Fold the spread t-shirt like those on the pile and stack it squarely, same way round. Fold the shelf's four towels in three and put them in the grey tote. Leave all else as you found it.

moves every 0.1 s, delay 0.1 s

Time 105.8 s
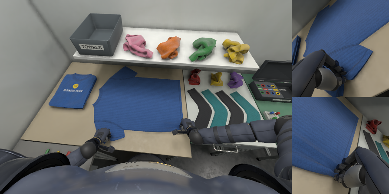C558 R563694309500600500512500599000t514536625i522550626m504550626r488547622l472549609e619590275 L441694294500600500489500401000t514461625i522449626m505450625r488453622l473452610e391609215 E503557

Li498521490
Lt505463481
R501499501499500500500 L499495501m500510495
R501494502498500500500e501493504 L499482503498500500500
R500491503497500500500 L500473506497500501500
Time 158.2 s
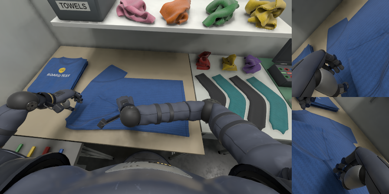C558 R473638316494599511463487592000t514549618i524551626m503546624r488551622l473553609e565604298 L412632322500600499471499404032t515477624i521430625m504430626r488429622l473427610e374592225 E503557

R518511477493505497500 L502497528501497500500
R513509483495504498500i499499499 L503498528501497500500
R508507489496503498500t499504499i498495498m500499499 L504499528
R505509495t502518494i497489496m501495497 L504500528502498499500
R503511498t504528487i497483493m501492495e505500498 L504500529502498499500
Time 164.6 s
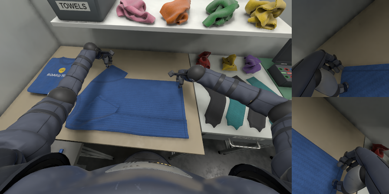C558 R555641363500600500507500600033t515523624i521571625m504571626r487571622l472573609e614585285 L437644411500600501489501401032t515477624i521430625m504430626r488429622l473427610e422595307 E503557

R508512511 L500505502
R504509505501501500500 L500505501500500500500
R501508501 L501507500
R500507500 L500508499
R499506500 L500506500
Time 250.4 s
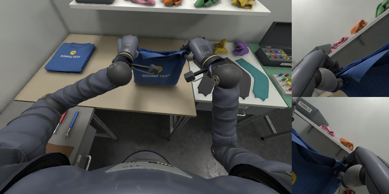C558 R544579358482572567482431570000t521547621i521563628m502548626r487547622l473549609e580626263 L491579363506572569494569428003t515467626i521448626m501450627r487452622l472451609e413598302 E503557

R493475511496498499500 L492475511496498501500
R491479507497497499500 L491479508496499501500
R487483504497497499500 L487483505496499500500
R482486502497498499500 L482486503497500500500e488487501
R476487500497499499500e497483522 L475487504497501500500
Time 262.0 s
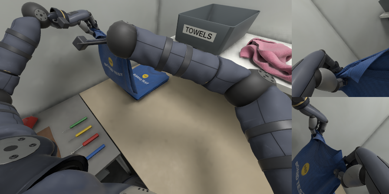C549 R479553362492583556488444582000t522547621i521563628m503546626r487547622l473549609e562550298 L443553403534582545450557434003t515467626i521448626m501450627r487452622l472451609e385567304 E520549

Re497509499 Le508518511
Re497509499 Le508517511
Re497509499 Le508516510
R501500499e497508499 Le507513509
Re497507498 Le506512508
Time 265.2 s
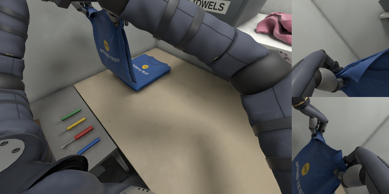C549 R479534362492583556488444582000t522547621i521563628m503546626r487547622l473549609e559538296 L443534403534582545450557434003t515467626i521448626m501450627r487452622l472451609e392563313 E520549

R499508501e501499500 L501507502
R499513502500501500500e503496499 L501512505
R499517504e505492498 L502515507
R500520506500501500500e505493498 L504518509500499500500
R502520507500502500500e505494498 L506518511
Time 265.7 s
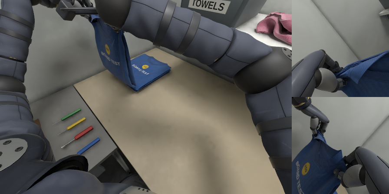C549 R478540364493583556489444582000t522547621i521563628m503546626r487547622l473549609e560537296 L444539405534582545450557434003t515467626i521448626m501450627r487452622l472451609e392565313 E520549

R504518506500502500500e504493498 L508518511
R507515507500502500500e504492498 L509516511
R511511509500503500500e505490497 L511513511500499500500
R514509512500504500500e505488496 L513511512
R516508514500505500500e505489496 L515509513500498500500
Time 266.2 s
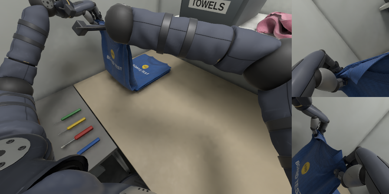C549 R481548368495583556492444582000t522547621i521563628m503546626r487547622l473549609e563533295 L448548410534582545451557434003t515467626i521448626m501450627r487452622l472451609e394568315 E520549

R517509515500504500500e504496499 L516509514
R516510514500504500500 L515510513
R515511513500503501500 L514512513500499501500
R514511512500503500500 L514512512501498500500
R513513511500503500500 L513513512501498500500
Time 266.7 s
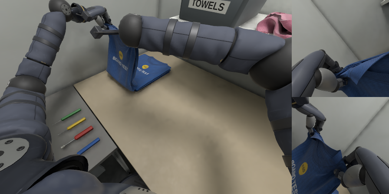C549 R490554376499583556498444583000t522547621i521563628m503546626r487547622l473549609e565532294 L456554418533583546452556433003t515467626i521448626m501450627r487452622l472451609e401571320 E520549

R512514511500503500500 L513514511
R513514511500503500500 L512514511500499500500
R512513510500503500500 L511515510
R510512508501503500500 L510514508500499500500
R507509506 L507510505
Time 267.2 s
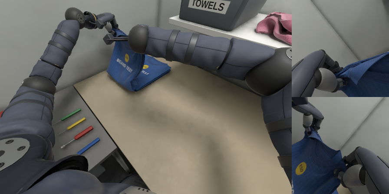C549 R497561382502583556503444583000t522547621i521563628m503546626r487547622l473549609e567537295 L463561424532582547454557432003t515467626i521448626m501450627r487452622l472451609e406574323 E520549

R504506504500501500500 L504506503
R502503501
hold
L500499500
hold
hold
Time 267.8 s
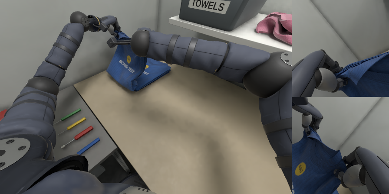C549 R499564384503582556505443582000t522547621i521563628m503546626r487547622l473549609e567539296 L465565426532582547454557432003t515467626i521448626m501450627r487452622l472451609e408575323 E520549

hold
R501499500
R502498501500501500500 L502499501
R504497503 L504498503
R507497506500502500500 L506496506
R510496509500503500500 L508495508
R510495509500503500500 L510495509
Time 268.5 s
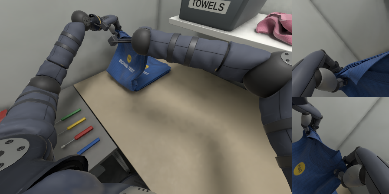C549 R501564385504583556506444582000t522547621i521563628m503546626r487547622l473549609e567539296 L466564427532582547454557432003t515467626i521448626m501450627r487452622l472451609e410575325 E520549

R510495508500502500500 L510496509
R508496507500502500500 L508496506
R505497505 L505497504
R502498502 L502498502
hold
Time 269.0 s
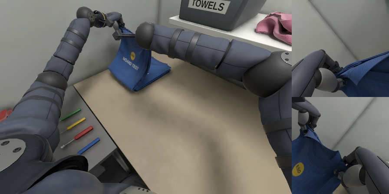C549 R505562390506583556509444582000t522547621i521563628m503546626r487547622l473549609e567539296 L471562431532582547454557432003t515467626i521448626m501450627r487452622l472451609e416573328 E520549

hold
hold
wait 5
R502500501500501500500 L502500501
R505501503 L505501503
R508503506500501500500 L508502506
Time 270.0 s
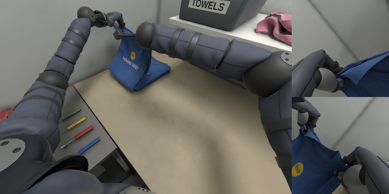C549 R506562390507583556510444582000t522547621i521563628m503547626r487547622l473549609e567539296 L472562432532582547454557432003t515467626i521448626m501450627r487452622l472451609e416573329 E520549

R511505509 L509504509
R512506511501501500500 L511506510500499500500
R512508511501502500500 L511508510
R512509511 L512509509500499500500
R512511510500501500500 L510510509500498500500
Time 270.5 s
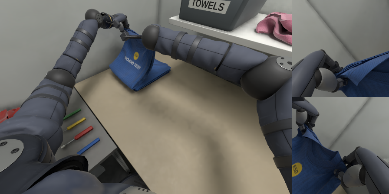C549 R512565395508582556512443581000t522547621i521563628m503547626r487547622l473549609e568542296 L477565436531583547455556431003t515467626i521448626m501450627r487452622l472451609e422572331 E520549

R511511509 L509511508
R509511507500501500500 L508511506
R506508505 L506509504500499500500
R503506503 L503506503
R502502501
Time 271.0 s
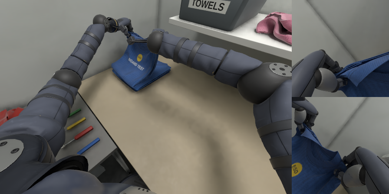C549 R516571399509582556512443582000t522547621i521563628m503547626r487547622l473549609e568546297 L481571440530583548456556430003t515467626i521448626m501450627r487452622l472451609e427574332 E520549

hold
hold
R500499499
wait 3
R501503501 L502503501
R503507502500501500500e499500500 L503507502500499500500
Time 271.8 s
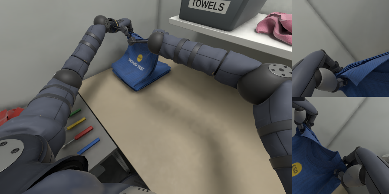C549 R517571400509582556512443581000t522547621i521563628m503547626r487547622l473549609e569546297 L481571440530583548456556430003t515467626i521448626m501450627r487452622l472451609e428574333 E520549

R505513504e500504500 L506513505500498500500
R507517506e501513501 L508517507500498500500
R509522507e501523502 L510521509500498500500
R511524508500501500500 L512523509500498500500
R511525509 L512523509500497501500
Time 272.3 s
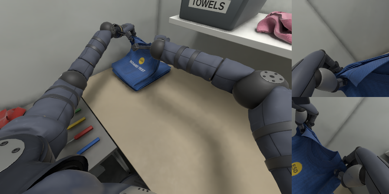C549 R520579403509583556513444581000t521547621i521563628m503547626r487547622l473549609e569551297 L485579444529583548458556429003t515467626i521448626m501450627r487452622l472451609e432575333 E520549

R510524509500501500500 L511523509501497501500
R511524509 L511524509501497500500e515502501
R511524509501502500500 L511525509500496500500
R511524509501503500500 L512524509500495500500
R511524510 L511524509500494500500
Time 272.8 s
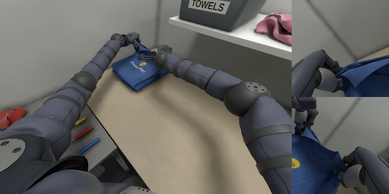C549 R526592407511582556515443581000t521547621i521563628m503547626r487547622l473549609e568560297 L491592448526582550462557427003t515467626i521448626m501450627r487452622l472451609e440578334 E520549

R512523510500502500500e491520499 L511523509501493500500
R512524509500502500500 L511524508502493499500
R510522508500502500500 L510523507503494499500
R509518507500502500500 L507520506503494499500
R506514505 L505515504503496499500
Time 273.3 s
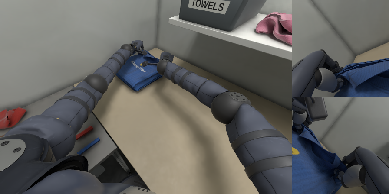C549 R532606413513583555518444580000t521547621i521563628m503547626r487547622l473549609e562569297 L497606453520581555472559424003t515467626i521448626m501450627r487452622l472451609e451580334 E520549

R504510503 L504511502502497499500
L501507501501498500500
R501503501
L499505501
R501502501500501500500
hold
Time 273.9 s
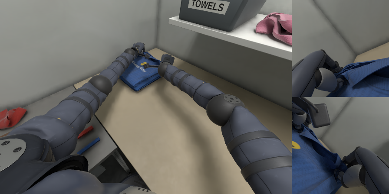C549 R534609414513582555519443580000t522547621i521563628m503547626r487547622l473549609e559571297 L498608455519579559475562425003t514467626i521448626m501450627r487452622l472451609e456581334 E520549

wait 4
R500501501
hold
hold
hold
R502500501 L499500501
R503498502 L500497501
L500498501
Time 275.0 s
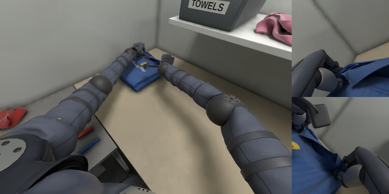C549 R534609414513582555519443580000t522547621i521563628m503547626r487547622l473549609e559571297 L498608455519579559475562425003t514467626i521448626m501450627r487452622l472451609e456581334 E520549

hold
hold
hold
Ri499490497m501507500r501507500l499506500
Ri499507500
Ri499514501m501507500r501507500l496512503
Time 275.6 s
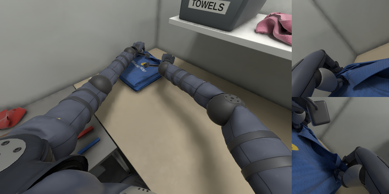C549 R534609414513582555519443580000t522549620i521566629m503550626r488550621l472551609e560571297 L498607454519579558475561425003t514467626i521448626m501450627r487452622l472451609e456581334 E520549

Ri499515500m502509501r502514505l497513502
Ri500515499m502510501r501514504l498513502 L500500500
Ri500511499m501510502r501515504l499514500
Ri500509499m500511502r500515502l500514500
Ri500509498m500511501r500515502l501514499
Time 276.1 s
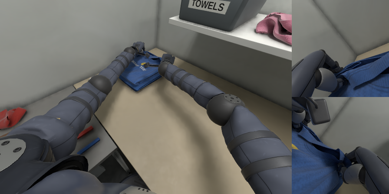C549 R534609414513582555519443580000t522565612i520587629m504566628r489567626l469568612e559571297 L498607454519579558475561425003t515467626i521448626m501450627r487452622l472451609e456581334 E520549

Ri500510497m500510500r499514501l501514498
Ri501512497m500510500r499512499l502514497
Rm500511500r499510499l503514496
Ri500504499m500511499r500510498l504510496
Ri500502499m500511499r500511498l502509496
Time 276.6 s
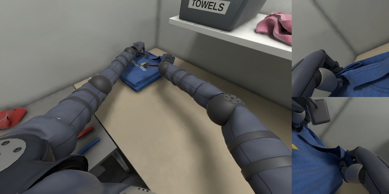C549 R534609414513582555519443580010t520570608i521604625m504584630r488589627l471592608e559571297 L498607454519579558475561425003t515467626i521448626m501450627r487452622l472451609e456581334 E520549

Rm500511498r500510497l500510495
Rm500511498r499510497l499508496
R500500501i500500501m500511498r499510497
Rm500510498
Ri500500501
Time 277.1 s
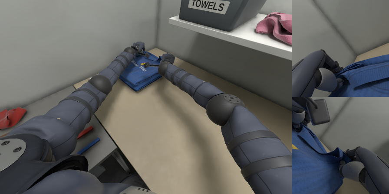C549 R534609415513582555520443580019t520570608i521606624m504601627r487604623l472604602e559571297 L498607454519579558475561425003t514467626i521448626m501450627r487452622l472451609e456581334 E520549

Ri500501500
hold
Ri500501500
Li499498500m501493500r501493500l499494500
Li498493501l498492501
Li498493501m501493500r501493500l496488503
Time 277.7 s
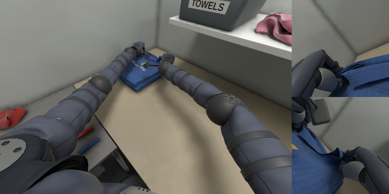C549 R534609415513582555520443580021t520570608i521606624m504606626r487607622l472604602e559571297 L498607454519579558475561425003t515466625i521446627m501448627r487450622l472450609e456581334 E520549

Li499485501m503491500r502485504l497487502
Li500485500m503491500r501485504l498487501
Li501485499m503491500r501485503l499486500
Li501485498m501490500r500485501l500486500
Li501485497m500490500r500486500l501486499
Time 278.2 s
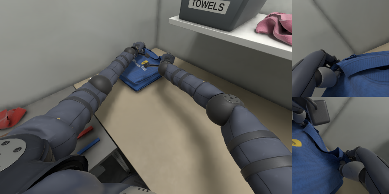C549 R534609415513582555519443580021t520570608i521606624m504606626r487607622l472604602e559571297 L498608454519579558475561425002t519437614i520415629m504425630r489429627l468431612e456581333 E520549

Li500487497m500489499r500487500l501486498
Li500491498m500489499r499488499l502486497
Lm500489499r499488498l503486496
Li500498499m500489498r499490498l504488495
Li500499500m500490498r500490497l503490495
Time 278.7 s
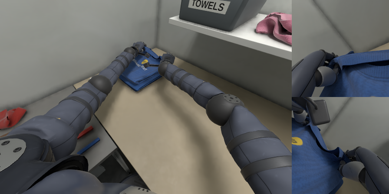C549 R534609415513582555520443580021t520570608i521605624m504606626r487607622l472604602e559571297 L498608454519579558475561425010t520428608i521396625m504410629r488410626l469410609e456581333 E520549

Lm500490497r500490497l501491495
Lm500492497r500491497
hold
Lm500498500
hold
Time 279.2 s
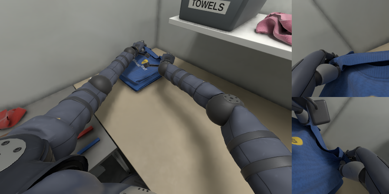C549 R534609415513582555520443580021t520570608i521605624m504606626r487607622l472604602e559571297 L498607454519579558475561425018t520427607i521394624m504394625r488394622l473398604e456581333 E520549

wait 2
Ri500497501m500497500r500497500l500498501
Ri501499500m500485501r500490502l500488506
Ri501485504r499485503l497487506
Ri503485503m500485500r499485502l497487505
Ri503485503m500486500r500485501l497493503
Ri501485502m500487500r501485500l500493502
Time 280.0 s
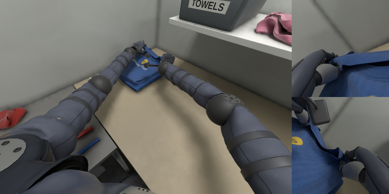C549 R534609415513582555520443580008t520570608i522594628m504591627r487593625l470591608e559571297 L498607454519579558475561425018t520427607i521394624m504394626r488393622l473398603e456581333 E520549

Ri500485501m500489500r501487499l501494501
Ri499485500m500489499r500491499l500498500 Ll499498499
Ri499485500m500489499r500494498l500498500
Ri498485499m500491499r500495498l501497500
Ri498485499
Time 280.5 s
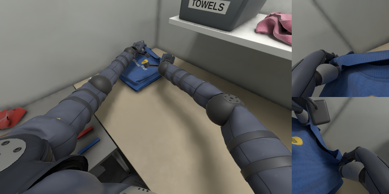C549 R534609415513582555520443580000t519567610i524580629m504573626r487575623l469585610e559571297 L498607454519579558475561425018t520427607i521394624m504394626r488393622l472396603e456581333 E520549

Ri498485499l501496500
Ri498485498l501496500
Ri498485498l501496500 Li500502501m500503500r500502500l500501501
Ri498485498l501496500 Lm500515501r499510502l500510505
Rt502505497i498485498l501497499 Li501515504r498515503l497513506
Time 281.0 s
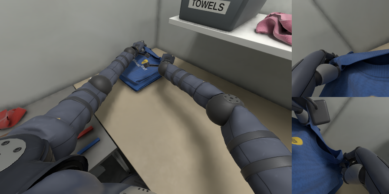C549 R534609415513582555520443580000t518565611i524576629m504568625r487572622l471578610e559571297 L498607454519579558475561425018t520427607i521394624m504394626r488394622l472396602e456581333 E520549

Rl501497499 Li503515504m499515501r499515502l497513506
Li503515503m499514499r500515501l498510503
Li502515502m500513499r501515500l500507502
Li500515502m500512499r501514499l500503501
Li499515501m501511500r500510499l501504501
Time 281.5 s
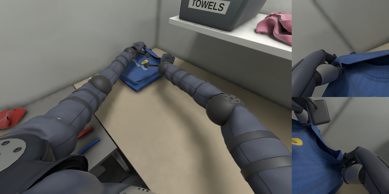C549 R534609415513582555520443580000t517565611i524575629m504568625r487572622l472574609e559571297 L498608454519579558475561425003t521431610i524409628m503417626r487418624l470414610e456581333 E520549

Li499515501m500511500r500507498l500503500
Li499515501m501511499r500505498l499500500
Li499515500m500511498l500501500
Li499515500l501503500
Li498515500l501502500
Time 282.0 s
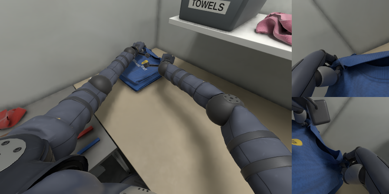C549 R534609415513582555520443580000t517565611i524575629m504568625r487572622l472574609e559571297 L498607454519579558475561425000t519434612i524415629m503423627r487428622l469416610e456581333 E520549

Li498515499l501502500
Lm501509498l501503500
Li499515499l501503500
Li499515499l501503500
R499499499 L500499499l501502499
R498496497 L498496498499501500500l501502499
R496490495500499500500 L495491496499502500500i498515499l501502499
R494484492 L492484493499503500500l501503500
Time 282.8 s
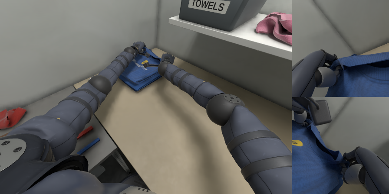C549 R534608414513582555519443580000t517565611i524575629m504568625r487572622l473574609e560570297 L498607454519579558475561425000t519435612i524418628m503424627r487428622l472423610e455582333 E520549

R491480489 L489480489498504501500
R487476487500499500500 L488476486497505501500l500502500
R486474485e512484501 L486475485497506501500
R485475484500499500500 L485475485498506501500
R485475484500498500500 L484475484499505500500
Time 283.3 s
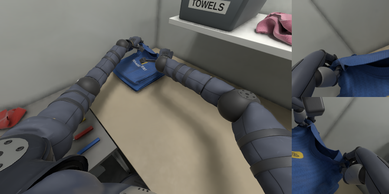C549 R528597408512582555518443580000t517565611i524575629m504568625r487572622l473574609e567565297 L492596448522582553468557425000t519435612i524418628m503424627r487428622l472426609e441583333 E520549

R484475483 L484476484499505500500
R485476482499499500500 L483476484499505500500
R483477482499498500500 L483477483500505499500e473494495
R483478483 L483478483500505499500
R484481484500499500500 L484481484500505500500
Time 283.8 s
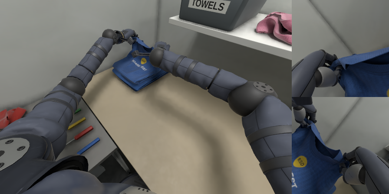C549 R520585400511583555516444581000t517565611i524575629m504568625r487572622l473574609e570559297 L484584440526583550461556427000t519435612i524418628m503424627r487428622l472426609e427581330 E520549

R487484486500499500500 L487483487500504500500
R491489489 L490488490
R494493493 L494492494500502500500
L497497497
R499499499
